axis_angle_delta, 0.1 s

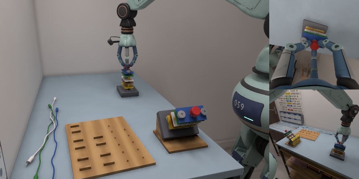R 424 -465 154, 0 -1 -100, -28 -96 1, 22, tips 0 -18 147, 17 10 146, -16 9 147. Base. Camera 708 654 405, -26 -91 -32, -96 28 0

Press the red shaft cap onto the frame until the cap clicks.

position: 0.0 0.0 0.1; gripper: 2.8; thumb: 0.0 -0.4 -0.1; index: 0.4 0.2 -0.1; middle: -0.4 0.1 -0.1
base: 0.0 0.0 0.0
